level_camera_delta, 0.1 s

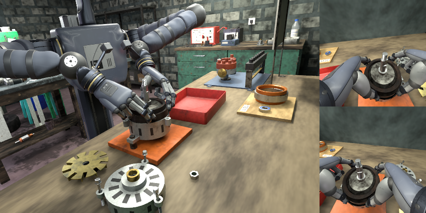R -83 232 547, 39 84 39, 70 1 -72, 91, tips 5 -5 123, 19 104 124, 4 97 125, -10 40 58, -21 40 53. L -45 233 601, -25 84 -48, -89 -1 45, 95, tips 3 6 122, 20 -108 123, 4 -101 124, -10 -40 61, -21 -40 55. Camera 345, -3 37 93, 100 9 0

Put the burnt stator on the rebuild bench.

R505490511500497498485t510528502i504481503m502486499r500500500l500501498 L493490494498503500484t514437491i501539503m502533497r500500497l500501499
